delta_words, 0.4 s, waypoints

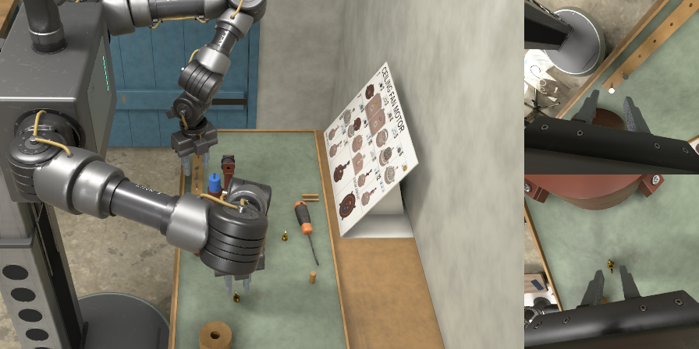R -13 1229 932, 0 100 0, 97 0 22, 29. L -132 1189 1285, 0 100 0, 84 0 54, 44. Base. Camera 1294, 2 69 73, 100 -4 0

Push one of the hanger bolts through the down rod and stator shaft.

R right 0 L down 23 close 6
